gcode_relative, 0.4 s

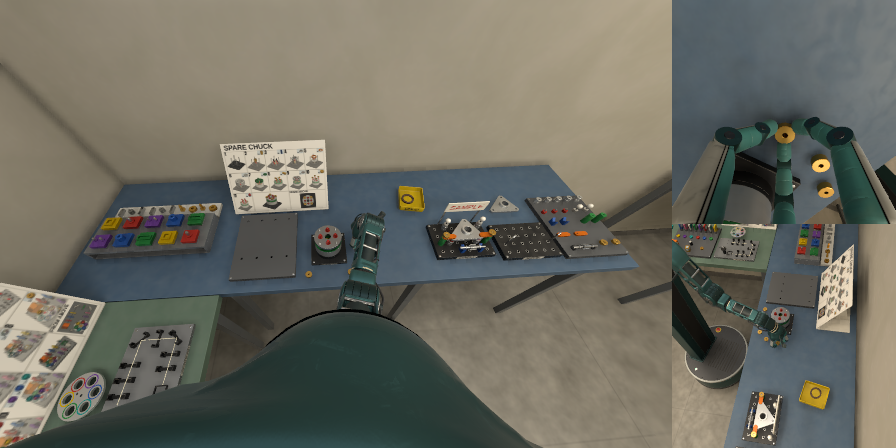R 597 -25 18, 0 -1 -100, -96 -26 0, 21, tips 0 -18 154, 17 10 153, -16 9 154. Base. Head 8 54. Camera 102 10 837, 58 8 -81, 14 -99 0

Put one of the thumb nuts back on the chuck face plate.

G91 G1 X-0.1 Y-0.3 Z41.6 A0.0 B0.0 C0.0 S3.9
M100 (thumb) 0.0 9.5 -6.7
M100 (index) -14.6 -8.3 -9.1
M100 (middle) 13.5 -7.7 -9.5
